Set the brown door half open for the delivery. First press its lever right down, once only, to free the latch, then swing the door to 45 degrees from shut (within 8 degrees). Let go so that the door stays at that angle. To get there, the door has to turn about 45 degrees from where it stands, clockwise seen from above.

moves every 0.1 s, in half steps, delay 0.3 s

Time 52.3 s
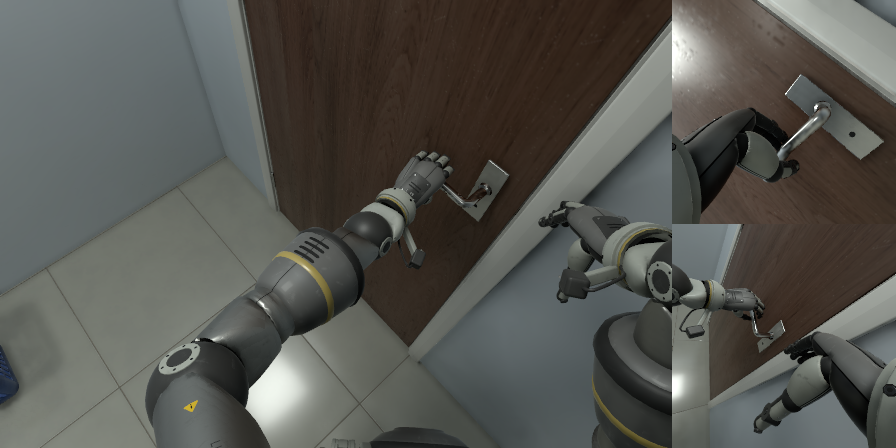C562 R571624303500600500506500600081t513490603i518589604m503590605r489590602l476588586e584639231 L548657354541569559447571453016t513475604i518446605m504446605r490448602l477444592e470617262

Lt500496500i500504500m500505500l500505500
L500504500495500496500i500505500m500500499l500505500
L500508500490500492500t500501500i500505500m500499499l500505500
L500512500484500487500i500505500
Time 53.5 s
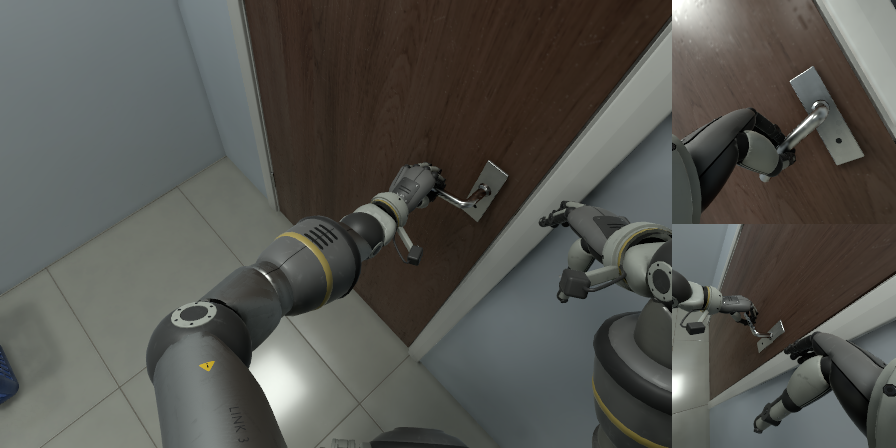C562 R572624303500600500506500600081t513490603i518589604m503590605r489590602l476588586e584639231 L549664353559571539464566433000t514465603i518458604m505456604r490450602l476455592e471610270

L505514493469500475500
L506512496473498477500
L505510498478498481500i498515492
L504510495484500487500l505506498
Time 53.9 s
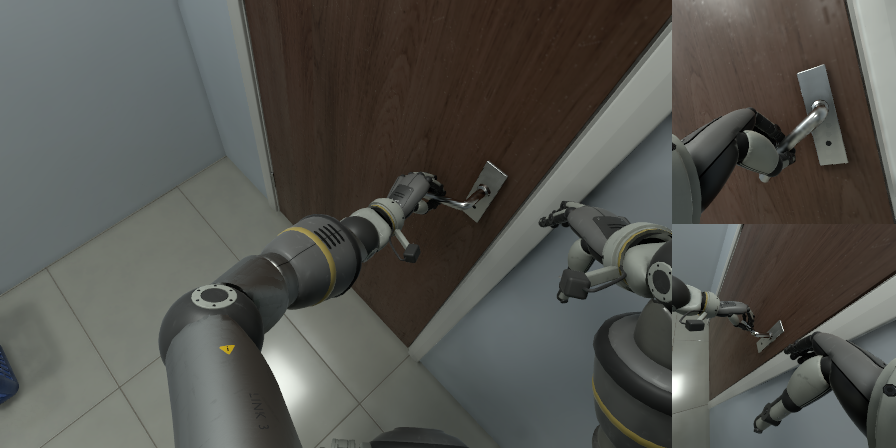C562 R571624303500600500506500600081t513490603i518589604m503590605r489590602l476588586e584639231 L551668351571566525475557422000t513465603i518458603m503457604r490450602l476455592e474607274

Lt505466478l507509497
Ll507510496
Lm501506496l506510496
Ll505509497
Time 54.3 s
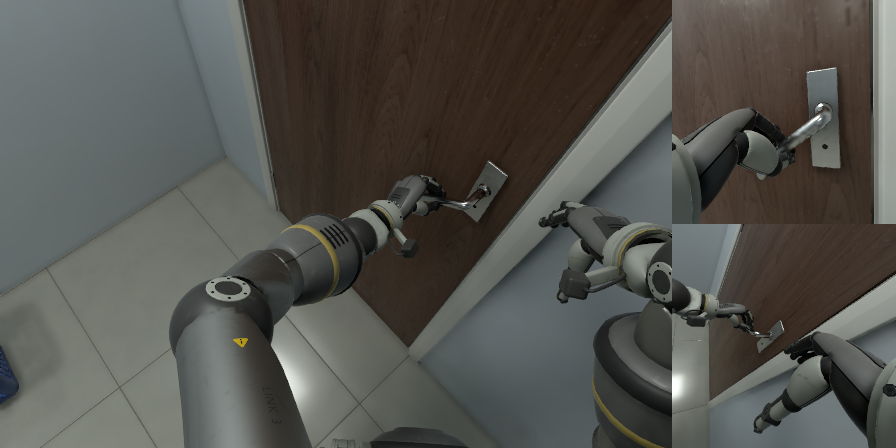C562 R571624303500600500506500600081t513490603i518589604m503590605r489590602l476588586e584639231 L552669350577561519481550416000t513465603i518458603m503457604r490449602l475450593e476607275

L498506493l505508497
L492506488496502499500t506467479
L478506481498506499500i499515492l506508497
L461502472501508503500t506468479l506507497
L444500463502510505500t506467479i499516492m501507496
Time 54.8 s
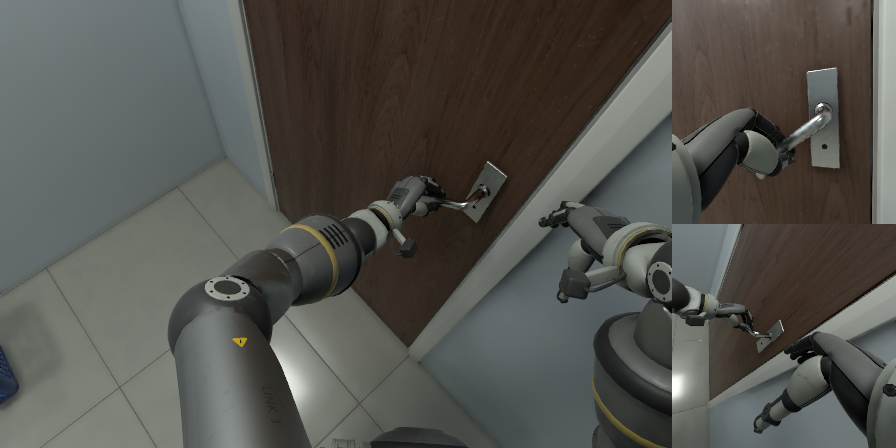C562 R571624303500600500506500600081t513490603i518589604m503590605r489590602l476588586e584639231 L551669350577561518481550415000t512464603i518458604m503457603r490449602l475449592e476607275

L427500455503514503500l505505498e447468488
L414498451505516504500t506468479l504504498e443462486
L405496452509518505500i499517491
L400492455512518509500m500506497l504504499
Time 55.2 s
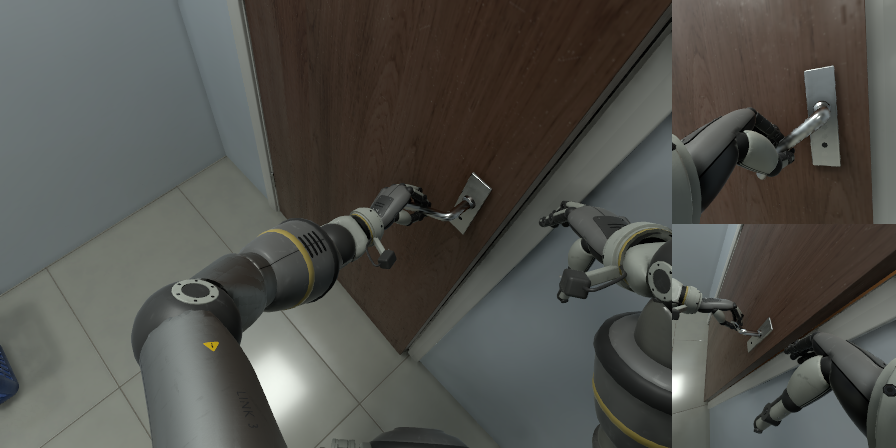C562 R572624303500600500506500600081t513490603i518589604m503590605r489590602l476588586e584639231 L544669345576563516475551418000t512464602i517457604m503457603r490449602l476450591e469604273

L398488458517518511500t505469480
L398486465523518513500r500508497l504504499
L400484470524520516500
L405484474524518520500
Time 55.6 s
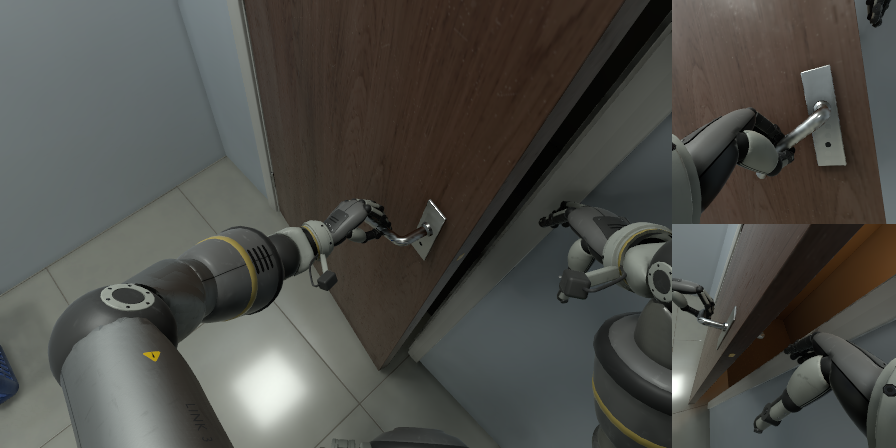C562 R571624303500600500506500600081t513490603i518589604m503590605r489590602l476588586e584639231 L522668334574566510460556427000t513463602i518457604m504457603r490449602l477449591e457596269

L412486477523516524500e466462483
L419486482520516525500i498516492
L426486486520516527500r501509496
L428488487521514530500
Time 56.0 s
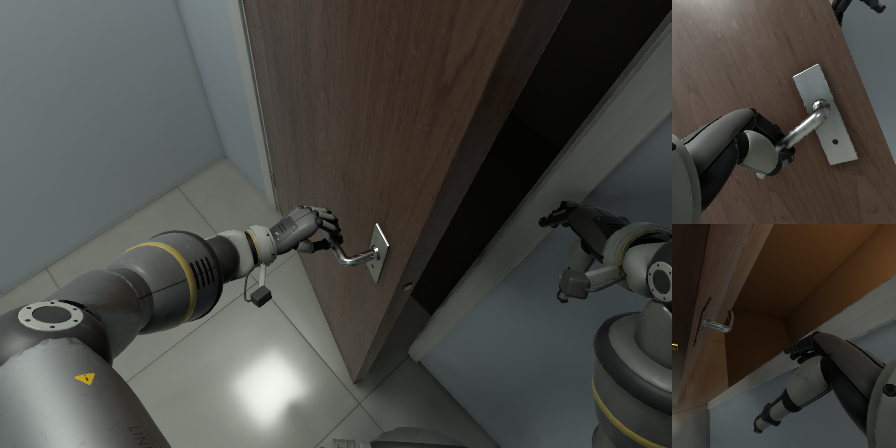C562 R571624303500600500506500600081t513490603i518589604m503590605r489590602l476588586e584639231 L502665327567573514444562445000t512463602i518457604m504458603r489449602l477449591e447590263

L428488487520512531500
L427488489518512531500t506470481l503504499
L426490491518512531500
L424490492518510531500i498515492m501507496
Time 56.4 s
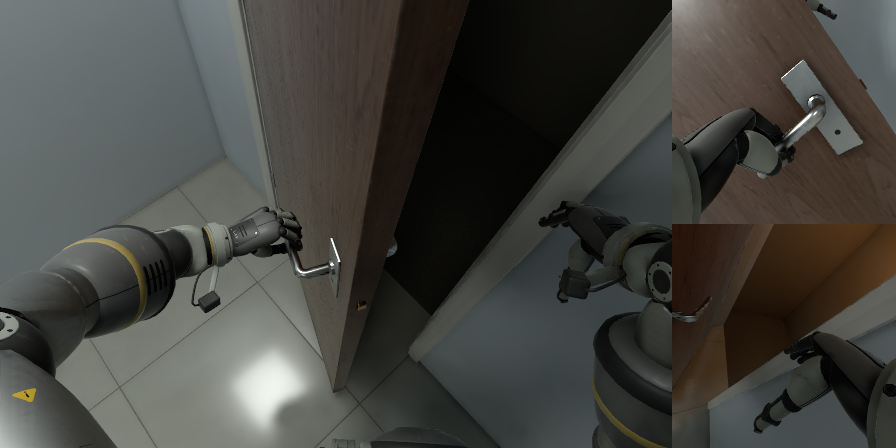C562 R571624303500600500506500600081t513490603i518589604m503590605r489590602l476588586e584639231 L488663324555582518429557459000t512462602i518458604m504458603r489449602l477449591e441582259

L421492493517510533500
L414492495516512532500t506471482
L407494496516514530500e487494478
L404496499513514527500e492506482
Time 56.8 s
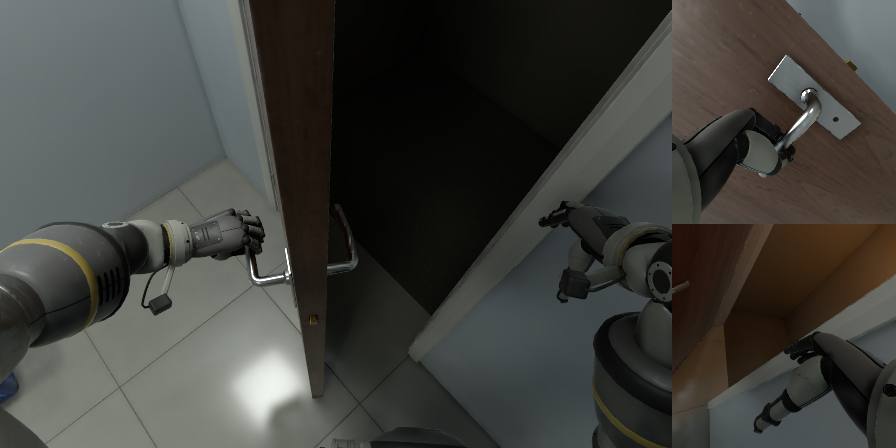C562 R572624303500600500506500600081t513490603i518589604m503590605r489590602l476588586e584639231 L469661321535590527413542475000t512462602i518458604m505458603r489448603l476449591e437577254

L409498501509512521500e501508498
L426498503506510513500r502511495e508508512
L443500504503508508500t506467478i498519490r501507497l501499500e512514520
L462498504503506503500t506467477i498518489
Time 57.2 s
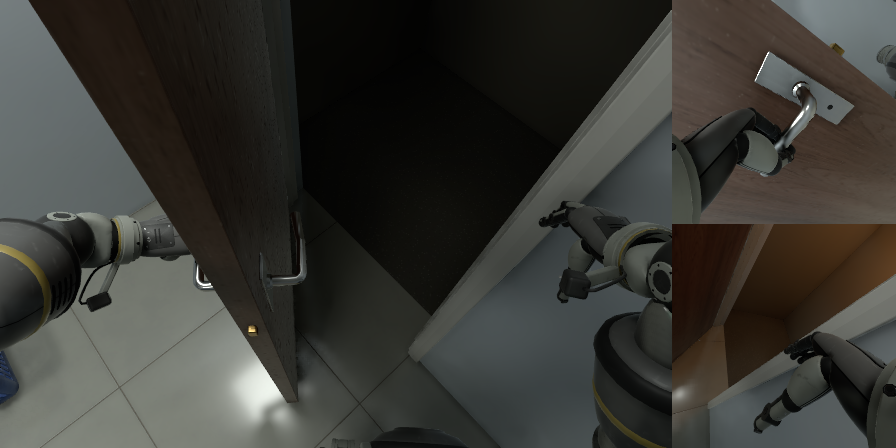C562 R571624303500600500506500600081t513490603i518589604m503590605r489590602l476588586e584639231 L452660321522592534404527488000t513462602i518458604m506459603r489447603l476449591e434575250

L475498503501504503500i498519489r500507498
L487498501t506469479l501501500
Lr501508497
hold
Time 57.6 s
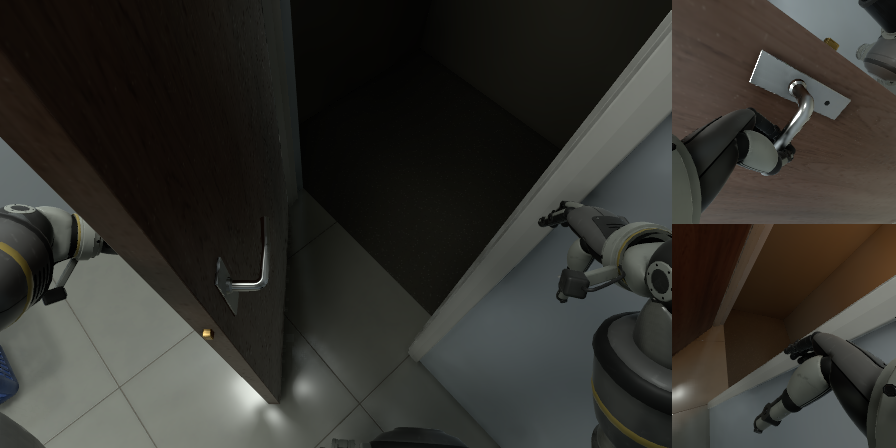C562 R571624303500600500506500600081t513490603i518589604m503590605r489590602l476588586e584639231 L438660321519592536402521497000t513461602i518458604m506459603r489446603l476448591e436578253

hold
Ll502502500
hold
L499496502
hold
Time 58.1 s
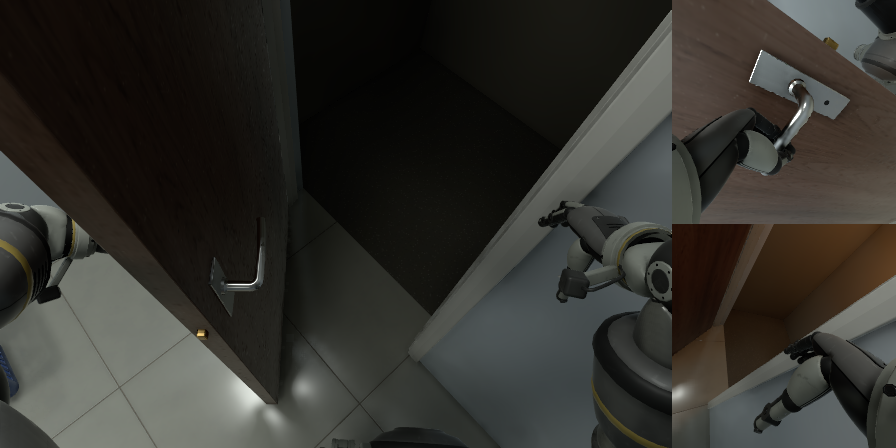C562 R571624303500600500506500600081t513490603i518589604m503590605r489590602l476588586e584639231 L437660321518592536402521497000t513461602i518458604m506458603r490446603l476448591e437579254

hold
L497496501t504477487i498514493m499505498r500506498
L497494501t501493497i499504498m499501499r500502500l500501500
L498492499t500501500i499500500m500499500r500499500l500499500
Li499499500
L501492498t500500499r500499499l500498500
L499492497i500500499m500500499l500498500
L497492497t500501499i500497499m501498499r500497500l500496500
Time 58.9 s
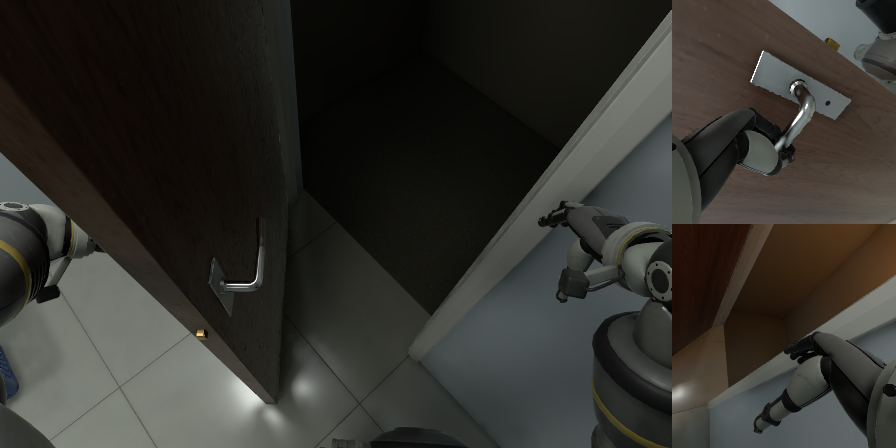C562 R571624303500600500506500600081t513490603i518589604m503590605r489590602l476588586e584639231 L437660321518592536402521497000t513464603i518456605m506457604r490444603l476448592e437579254

L497488497t500507500i500492500m500492499r500494500l500493500
L497480492t500514501i500488501m499488499r500492500l500491500
L494470489t500519501i500486501m498485499r500490499l500490500
L484454481500494500500t500520501i500487501m498482500r500490500l501491500
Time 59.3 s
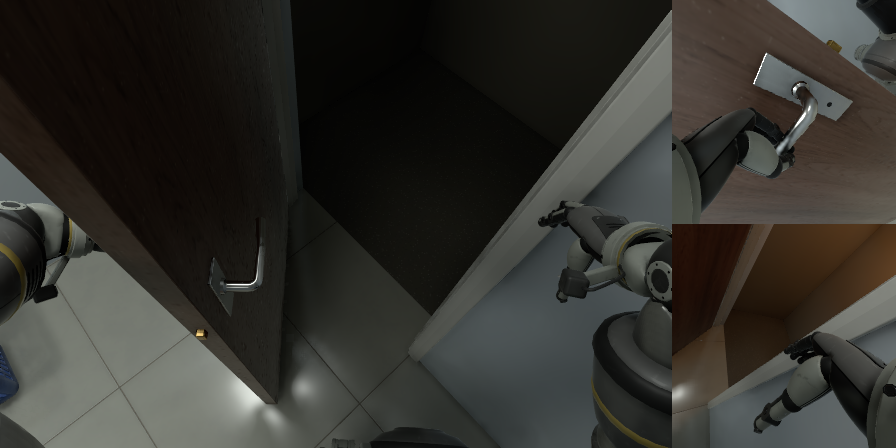C562 R571624303500600500506500600081t513490603i518589604m503590605r489590602l476588586e584639231 L436659321518592536402520497001t513466602i518454604m507452605r490442603l476445592e436578253

L476438474500486500500t500512501i500489500m498488501r500491500l501490500
L467426468500476500500t500505501i500493500m498496501r500495500l501494500
L465426469498472499500r500499500
L471440476498478499500t500499500r500502500l500501500
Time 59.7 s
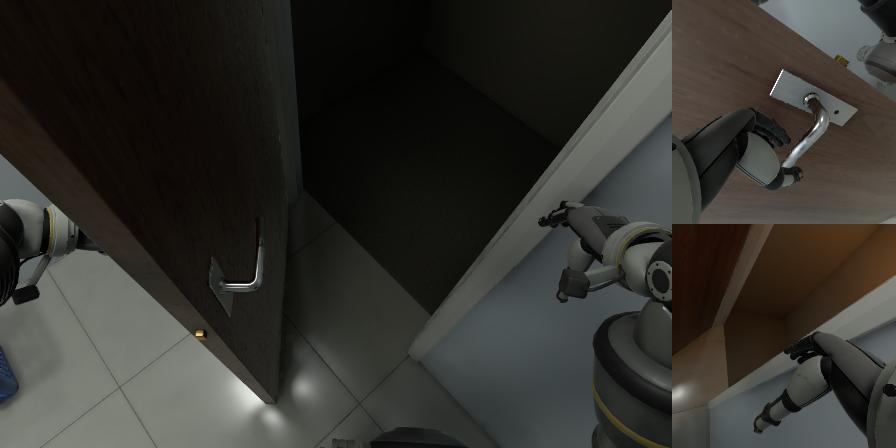C562 R571624303500600500506500600081t513490603i518589604m503590605r489590602l476588586e584639231 L435652319517592536402520495035t513485604i518440605m505436604r490432602l476434592e433573248

L482458485500488500500m500501500l500502500
L492478493r500503500
L497492497r500503500
hold
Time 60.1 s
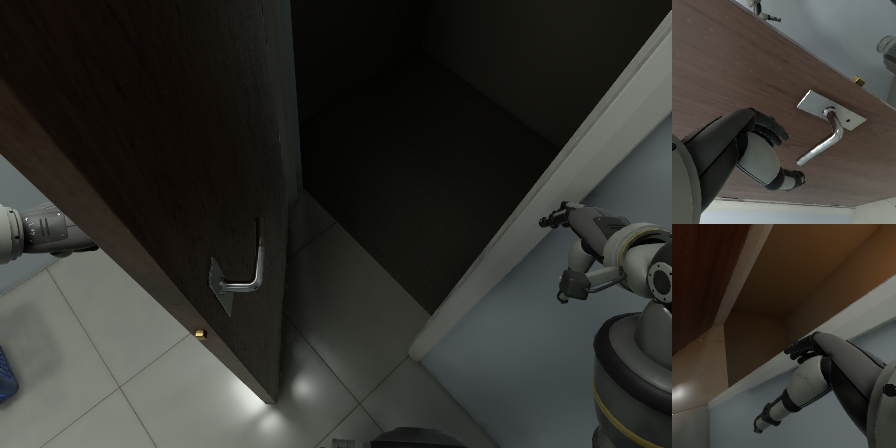C562 R571624303500600500506500600081t513490603i518589604m503590605r489590602l476588586e584639231 L428637313511592538405520478045t513490604i518433605m503432605r490428602l477428592e426566231

hold
hold
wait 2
L502502501
hold
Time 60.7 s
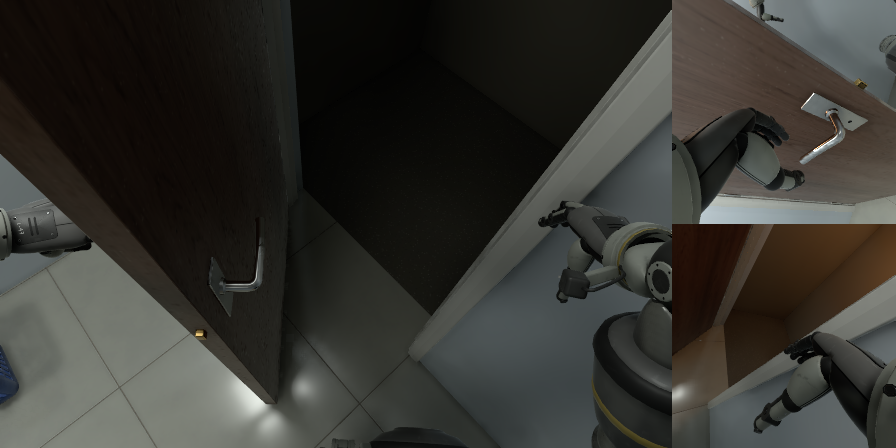C562 R571624303500600500506500600081t513490603i518589604m503590605r489590602l476588586e584639231 L427635312510592538405520476044t513489604i518433605m503432605r490431602l477430592e425565227

hold
hold
hold
hold
hold
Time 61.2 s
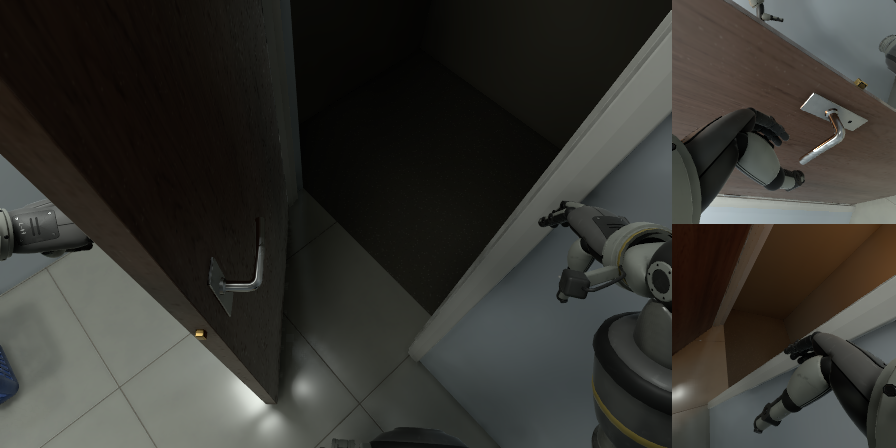C562 R571624303500600500506500600081t513490603i518589604m503590605r489590602l476588586e584639231 L427635312510592538405520476044t513489604i518433605m503432605r490431602l477430592e425565228

hold
hold
hold
hold
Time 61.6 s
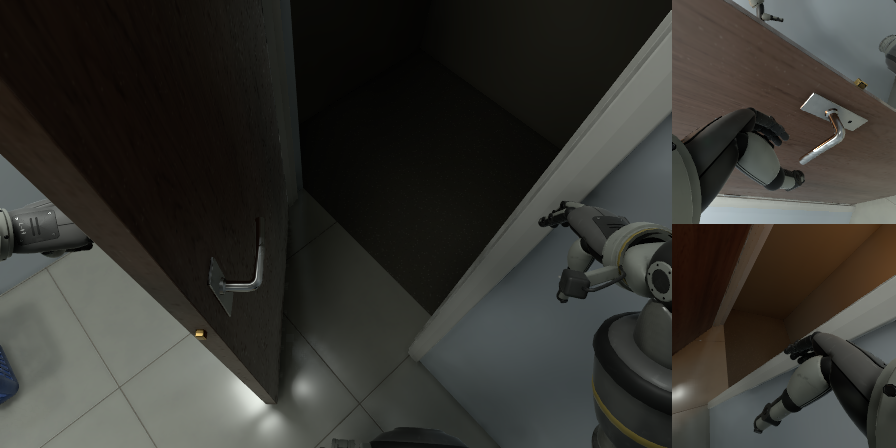C562 R571624303500600500506500600081t513490603i518589604m503590605r489590602l476588586e584639231 L427635312510592538405520476044t513489604i518433605m503432605r490431602l477430592e425565228

hold
hold
hold
hold
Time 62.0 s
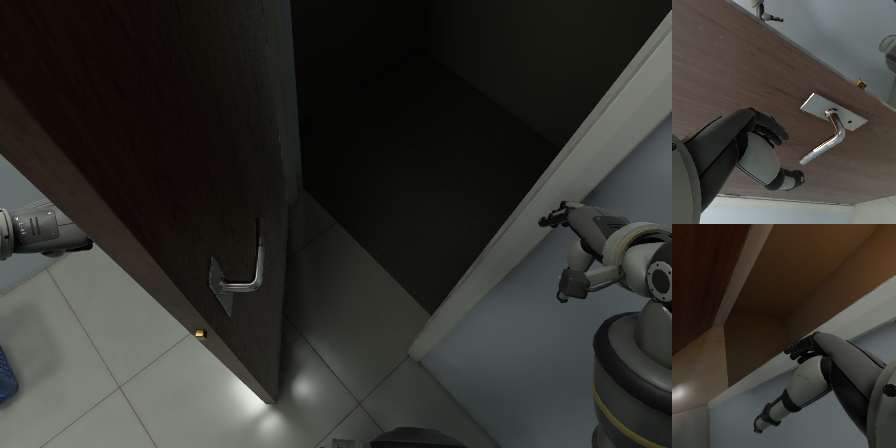C562 R571624303500600500506500600081t513490603i518589604m503590605r489590602l476588586e584639231 L427635312510592538405520476044t513489604i518433605m503432605r490431602l477430592e425565228

done
